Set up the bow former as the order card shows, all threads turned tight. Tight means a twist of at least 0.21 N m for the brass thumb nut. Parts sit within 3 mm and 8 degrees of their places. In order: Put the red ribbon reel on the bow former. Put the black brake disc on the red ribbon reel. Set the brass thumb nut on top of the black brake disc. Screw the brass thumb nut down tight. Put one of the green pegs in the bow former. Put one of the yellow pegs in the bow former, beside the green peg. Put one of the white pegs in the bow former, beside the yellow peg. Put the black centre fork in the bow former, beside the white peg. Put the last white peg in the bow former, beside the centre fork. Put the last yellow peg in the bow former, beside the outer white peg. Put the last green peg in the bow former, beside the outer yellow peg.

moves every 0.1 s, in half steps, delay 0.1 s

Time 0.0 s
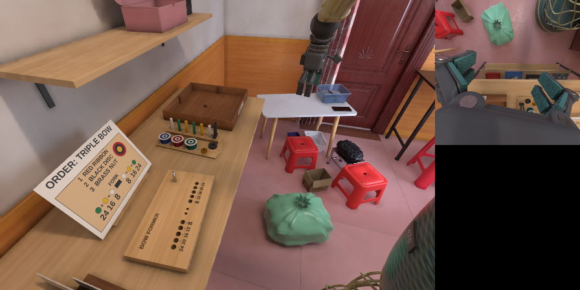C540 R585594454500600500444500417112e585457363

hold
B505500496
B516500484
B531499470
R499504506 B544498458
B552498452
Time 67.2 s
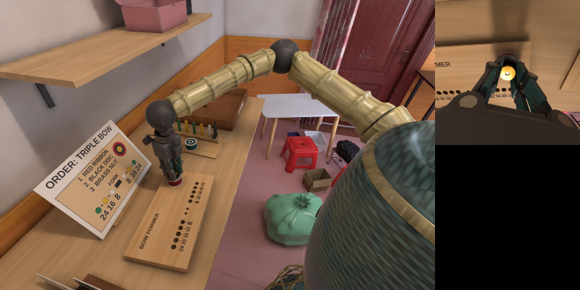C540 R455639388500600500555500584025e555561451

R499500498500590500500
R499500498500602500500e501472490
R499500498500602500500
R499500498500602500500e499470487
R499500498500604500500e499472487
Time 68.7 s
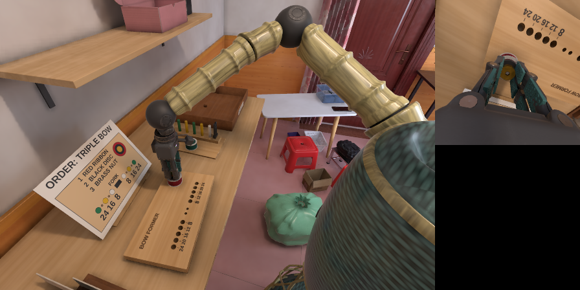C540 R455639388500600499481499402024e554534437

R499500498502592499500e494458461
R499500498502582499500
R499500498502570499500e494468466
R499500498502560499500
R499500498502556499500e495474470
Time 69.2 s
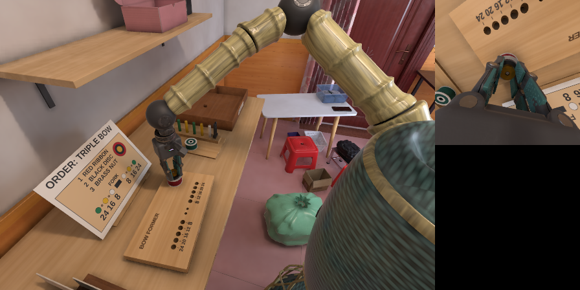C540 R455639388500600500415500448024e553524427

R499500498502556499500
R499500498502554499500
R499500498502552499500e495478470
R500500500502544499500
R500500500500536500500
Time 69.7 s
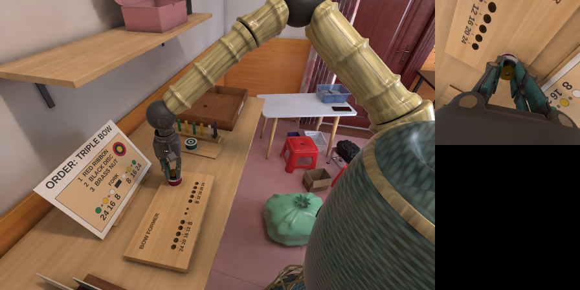C540 R455639388500600500400500497024e552517419

R499500498500532500500
R499500498500532500500
R499500498502532499500e495488482
R499500498502530499500
R500500500500522500500
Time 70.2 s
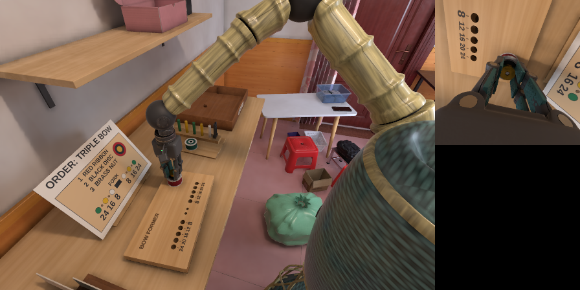C540 R455639388500600500405500531024e550513412

R500500500500492500500
R500500500500486500500
hold
hold
hold
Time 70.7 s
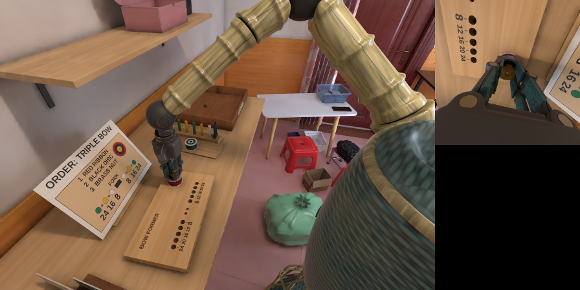C540 R455639388500600500405500531024e551513412

R500500500500522500500e497494488
R500500500500544500500
R500500500500534500500
hold
R500500500500504500500
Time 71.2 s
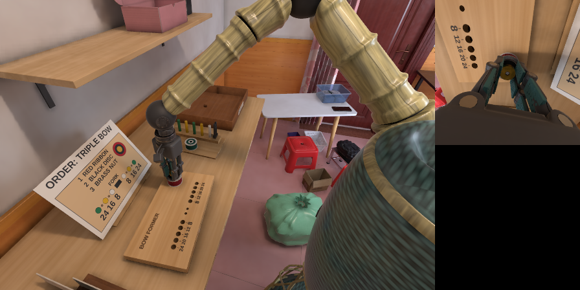C540 R455639388500600500413500549025e550511409

hold
R500500500500504500500
R500500500500510500500
R500500500500514500500
R500500500500512500500e498498497
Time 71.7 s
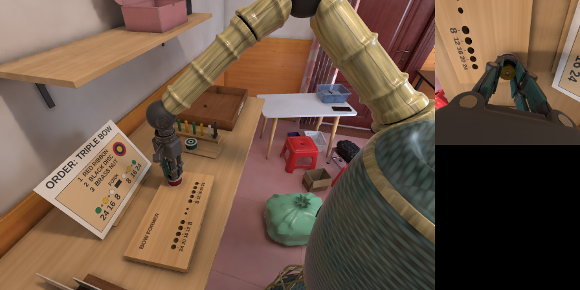C540 R455639388500600500415500552025e550510408

hold
hold
hold
R500500500500510500500
R500500500500516500500
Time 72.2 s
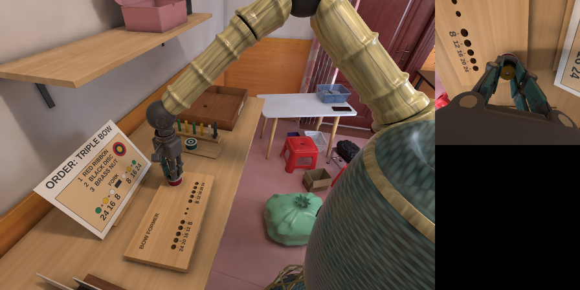C540 R455639388500600500417500556025e550510408

hold
R500500500500506500500
hold
hold
R500500500500502500515
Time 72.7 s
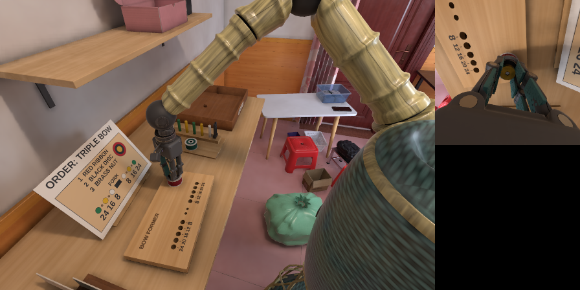C540 R455639388500600500421500561025e549509406

R500498500500498500500
R500498500500486500500
R500498500500470500500e505514523
R500498500500438500500
R499498498500410500500e509538563
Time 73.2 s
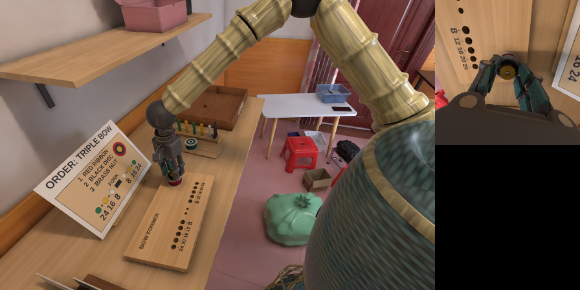C540 R455638388500600500408500538040e551512411

R500498500500398500500
R500500500500394500500e509548566
R499500498500394500500
R500500500500394500500e508550557
R500498500500394500500
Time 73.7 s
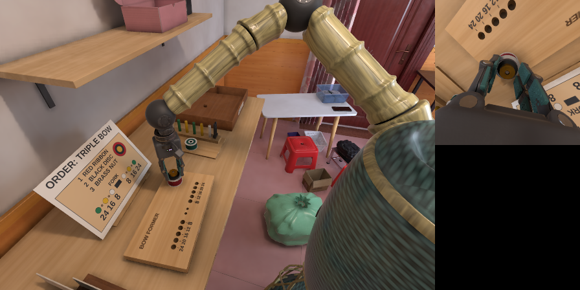C540 R455638388500600500412500452040e553522425

R500498500499402498500e505546544
R501500497499440498500
R499500498500480500500
R501500497
hold
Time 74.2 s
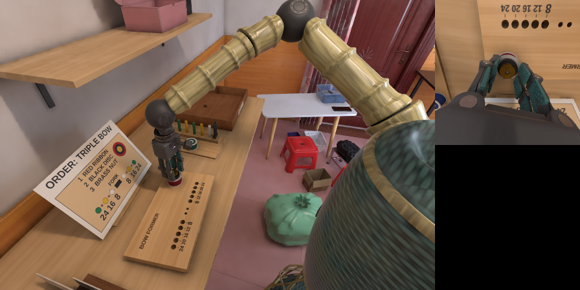C540 R455638388500600500452500412040e554530434

hold
hold
R500484500
R499468503
R502462518500498500500e520490509
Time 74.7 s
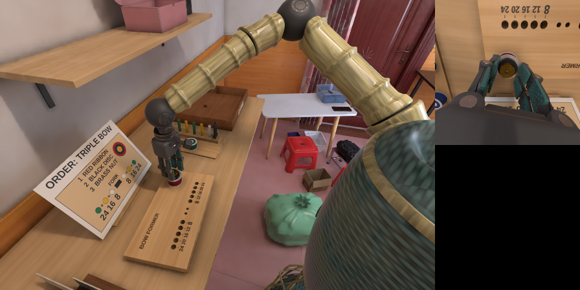C540 R455635388500600500452500412040e555529434

R506466534500496500490e526498519
R508474561500496500500e534502528
R511480581500496500500e539506534
R513488591500494500500e542510540
R514494596500494500500e540516541
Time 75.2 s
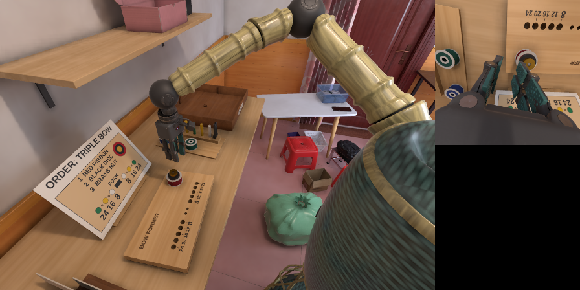C540 R457628403500600500455500411030e562529440

R513500598500494500500e537520538
R513504598500494500500e534522535
R512504597502494499500e533522533
R512502597502494499500e532522532
R513500598500494500500e531520530
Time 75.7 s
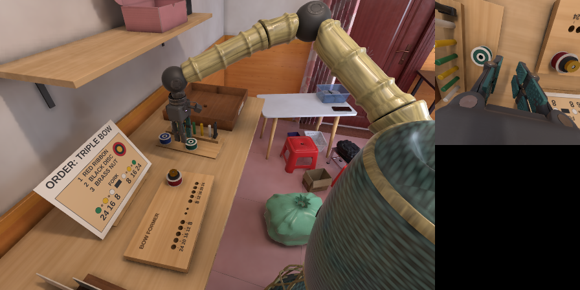C540 R461628430500600500461500408030e573535450

R515500597500494500500e532520527
R517500596503494501500e528520525
R514500596503494501500e526520522
R511500583500496500500e519520519
R511502569500496500500e514516515
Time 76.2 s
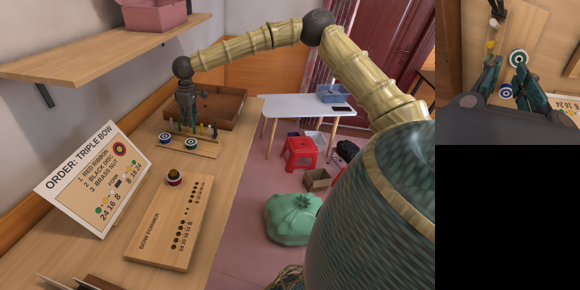C540 R465628457500600500466500406030e581540457

R507504548e508510509
R505506530e504508507
R501508513e502506503
R499508503e498504501
R499506498
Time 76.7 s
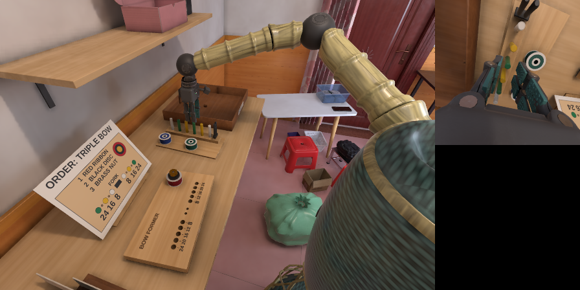C540 R467630466500600500467499405030e584544460

R499504498
hold
hold
R502500499
hold
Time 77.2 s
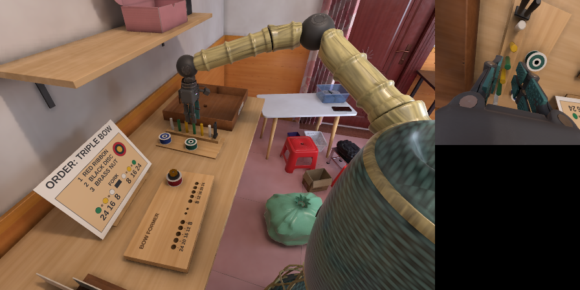C540 R467631466500600500467500405030e583544460

R500500500
hold
R499500498500500500496
R502506499
R502514499
R502526499
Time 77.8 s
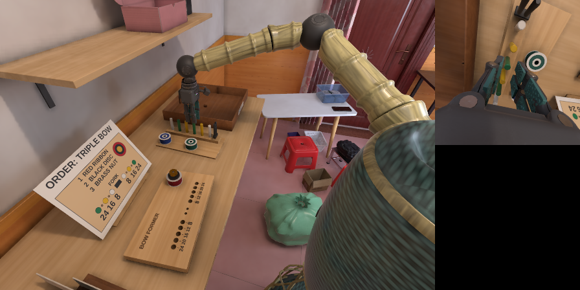C540 R467632466500600500467500405026e583544460

R502532499
R500528500
R499522498e496514505
R499516498e498512504
R500510500e499508503
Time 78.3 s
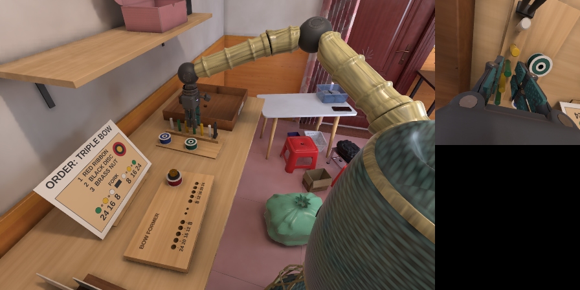C540 R467639466500600500467500405026e582547461

hold
hold
R501500497500500500474
hold
R500500500
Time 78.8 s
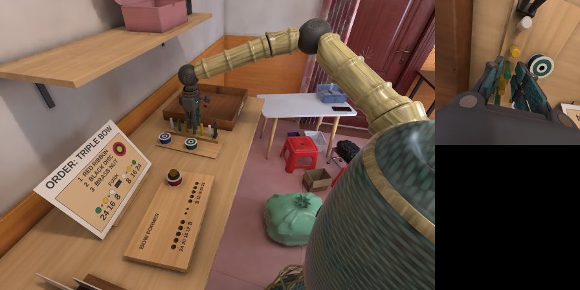C540 R467640466500600500467500405026e582548462

hold
hold
hold
R500480500
R501462497
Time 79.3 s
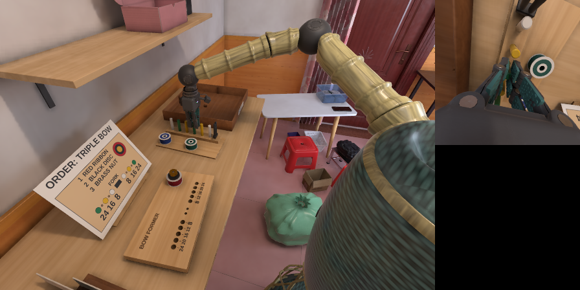C540 R467640466500600500467500405008e582548462

R500454488
R499456477e503476491
R498462449502498499500e501476490
R498470423
R499478406499498498500
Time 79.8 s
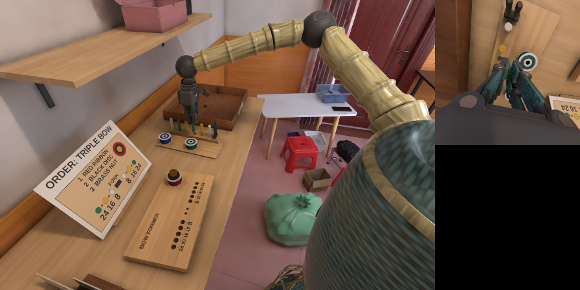C540 R467629458500600501468501405008e584542459

R498484397499496498500e489472479
R498494394e484478479
R498498394498498501500e481478479
R498500394498498501500e478478476
R498500394e473480472
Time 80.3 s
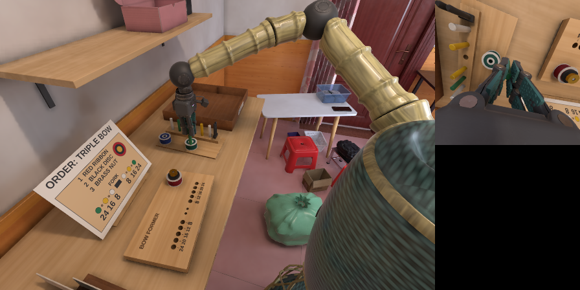C540 R466626430500600501470500405008e580534453

R497502392499496498500e470482472
R498504394e466482469
R501502395498498501500e468480468
R505498392498498501500e468478466
R506494394e469478463
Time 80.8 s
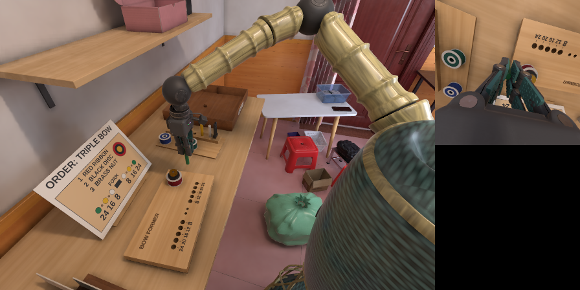C540 R466627401500600500473500404008e571528445

R507494396500496500500e468480461
R505494392e464480459
R501496395e459482455
R498500394497498499500e456486450
R496504393497496499500e452490448
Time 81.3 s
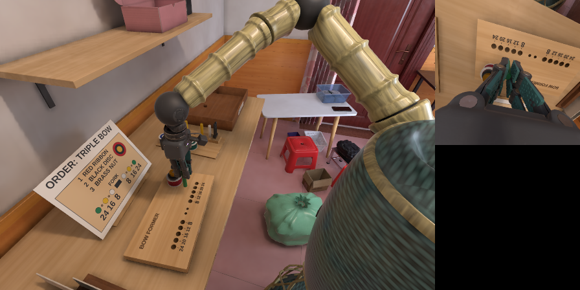C540 R467626368500600500475500403008e558521430

R491508394e450494444
R490510395500498500500e448496441
R490510395500498500500e448498438
R489508398498498501500e450498437
R491510408498498501500e456502443
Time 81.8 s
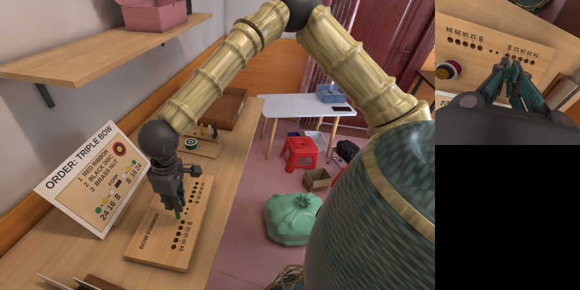C540 R464628342500600501477501403008e547520417

R492510422e463504450
R495512444500498500500e472506463
R496510464
R499510484
R500508496498500501500
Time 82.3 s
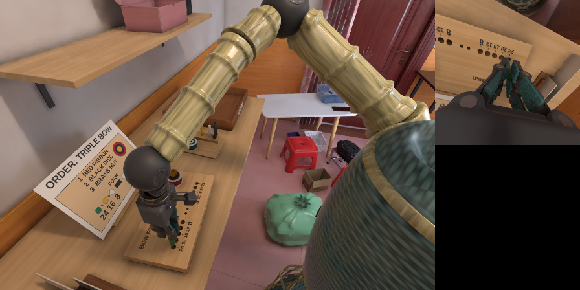C540 R462631326500600501479501402008e537521404

R500508500
hold
R500502500
R500502500
hold
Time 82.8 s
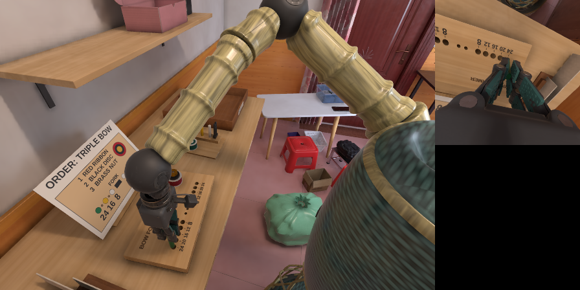C540 R462633326500600500479500402008e537521404

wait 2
R501502502
R503506501
R503508501
R503508501
R502510499
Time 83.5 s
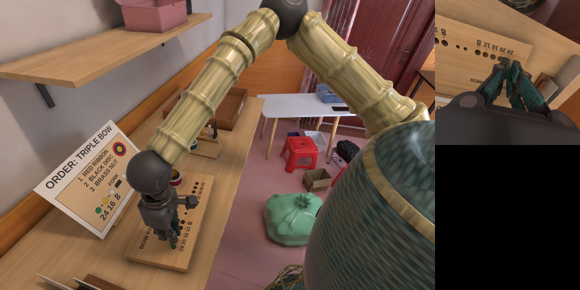C540 R463634326500600500479500402008e536521404

R500510500
R500510500
R500510500
R502510499
R500510500
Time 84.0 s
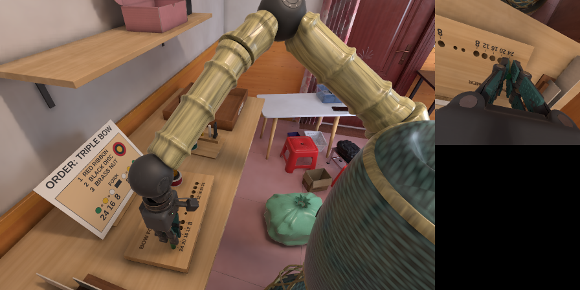C540 R463637326500600500479500402008e535522403

R500510500e495508503
R500510500
R500508500
R500508500
R500508500
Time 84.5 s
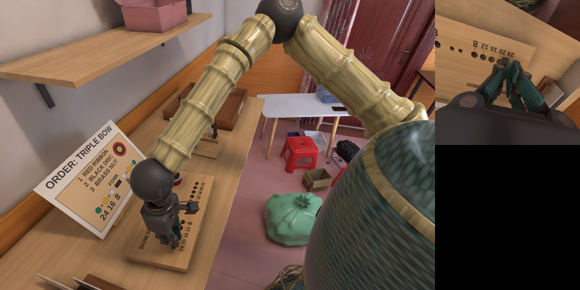C540 R463640326500600500479500402008e534524403

hold
hold
R500500500
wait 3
R500500500500500500511
hold
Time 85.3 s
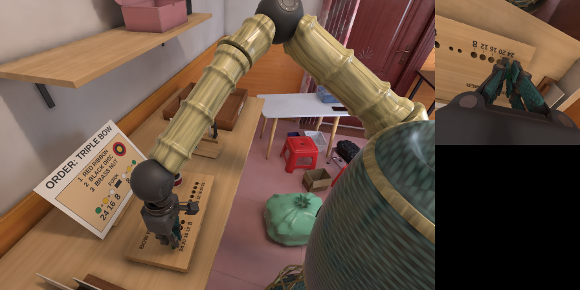C540 R463640326500600500479500402008e534524403

hold
hold
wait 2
R500484500
R501466502
R501456509
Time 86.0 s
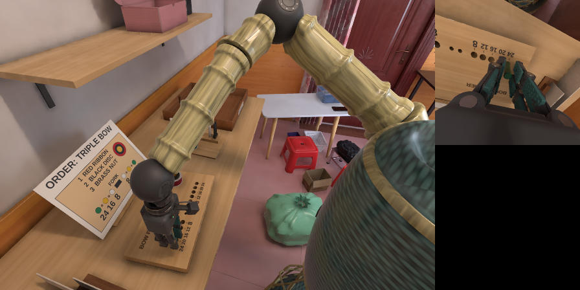C540 R463638326500600500479500402019e536522403

R503456519e525484520
R504462547500502500500e532490539
R508470576e542492554
R512480592500502500500e547496562
R512488600500504500511e550502563
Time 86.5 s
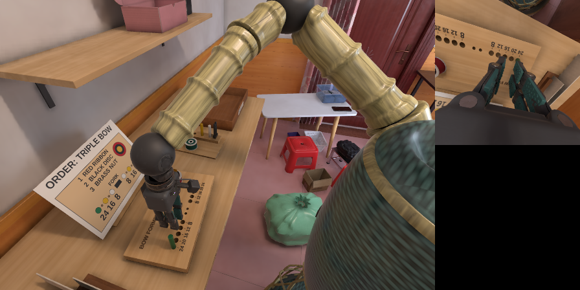C540 R464628336500600500478500402019e543519411

R509494603e550506563
R511498602502502499500e548508560
R511500602502502499500e548508557
R511502602500502500500e549510554
R511502602500504500500e548512552
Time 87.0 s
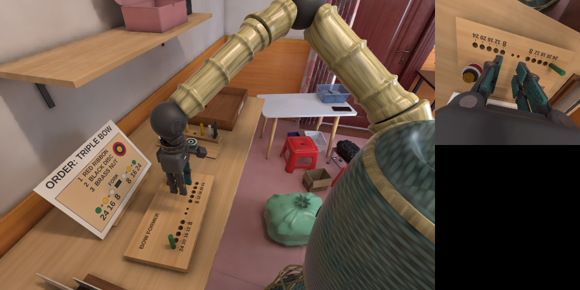C540 R467626364500600500475500403030e557521428

R511504602e546514549
R511506602502502499500e546516546
R509508603502502499500e545518545
R511508602e543518541
R511508602502504499500e542518540
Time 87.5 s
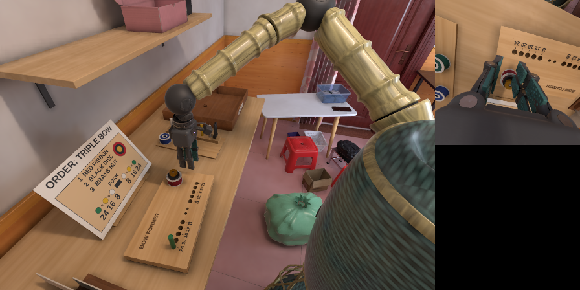C540 R470628393500600500473500404030e570525442

R508506602e540520536
R506502601500502500500e540520533
R505500604501502502500e538520530
R508498604503504501500e537518528
R508500602e533520526
